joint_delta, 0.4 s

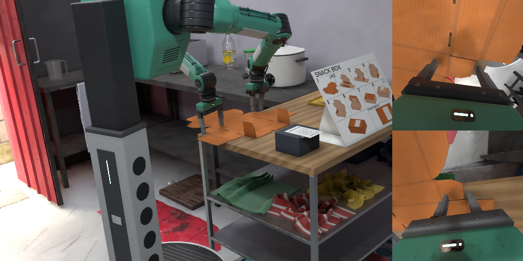R joints 76 14 -113 59 96 -63 -32, 664 -105 28, -9 1 -100, 97 -21 -9, 46. L joints 72 7 -121 103 58 -65 7, 386 -41 16, 7 -2 -100, -97 22 -7, 96. Torso joints 766. Base. Camera -1125 -1146 629, 74 59 -32, 59 -80 -10

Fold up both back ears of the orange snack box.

R487488490476508522492500 L497499497498491502504501 T499 B500500500
